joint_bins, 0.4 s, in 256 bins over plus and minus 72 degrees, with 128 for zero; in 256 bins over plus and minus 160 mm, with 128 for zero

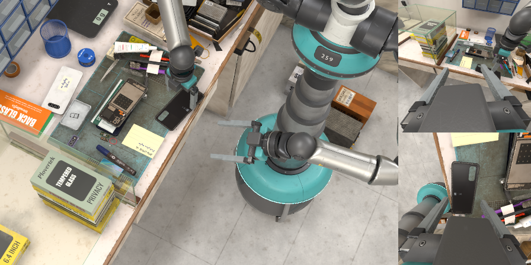R joints -17 92 -30 125 61 -52 57, 199 -344 57, -1 0 -100, -22 -98 0, 80. L joints 51 30 -78 114 58 -33 9, 341 -159 218, 15 -87 -47, -95 -26 17, 80. Torso joints 313. Camera 994 47 1728, -39 -16 -91, -46 89 4

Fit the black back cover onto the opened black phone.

128 128 128 128 128 128 128 255 142 126 114 117 186 153 61 255 128
